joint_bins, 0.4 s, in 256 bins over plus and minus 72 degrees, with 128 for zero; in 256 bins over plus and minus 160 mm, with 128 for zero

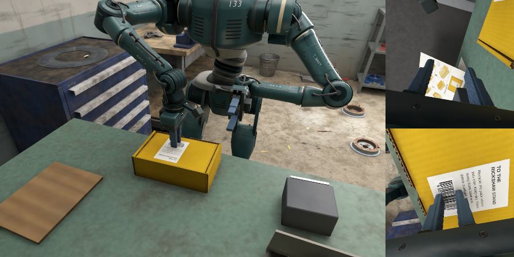R joints 96 12 -119 90 96 -62 -17, 448 -22 88, 1 0 -100, 100 4 1, 19. L joints 34 44 -93 135 -51 -95 1, 389 140 172, 99 5 -11, -11 -1 -99, 50. Torso joints 455. Base. Camera 1074 291 592, -78 -31 -55, -37 93 0

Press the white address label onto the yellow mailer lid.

139 138 132 139 134 122 126 79 128 128 128 128 128 128 128 117 128 128 128 128
